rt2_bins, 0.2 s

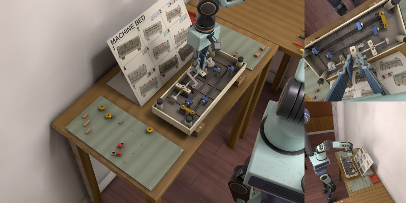R 363 -210 150, 0 0 -100, 46 89 0, 14. Base. Camera 160 663 1093, 25 -56 -79, -92 -40 -1

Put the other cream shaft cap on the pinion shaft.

0 130 97 120 129 128 153 255 128 128 128
